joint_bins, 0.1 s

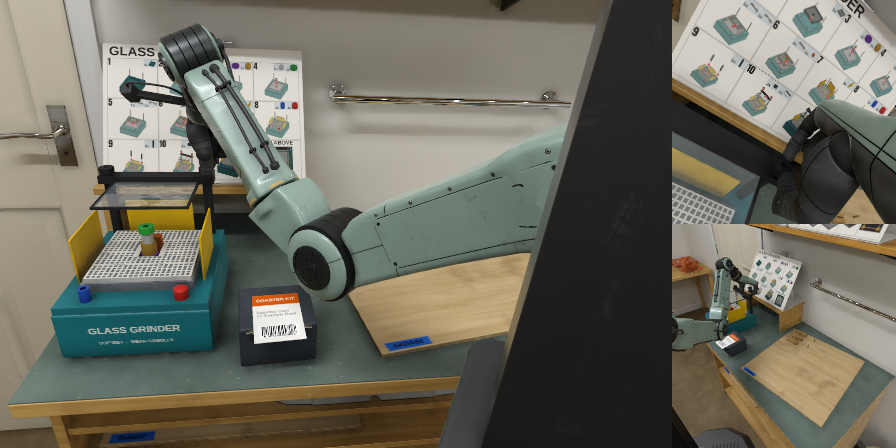R joints -79 48 86 -31 -104 35, 307 668 220, 4 3 -100, 88 47 5, 6, tips 17 38 128, 24 72 130, 8 54 76, -13 52 67. Torso joints 558. Base. Camera -291 122 509, 81 38 -44, 44 -89 5

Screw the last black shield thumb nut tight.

128 128 128 128 128 128 0 128 128 128 128 128 128 128 128 128 128 128 128 128 128 128 128
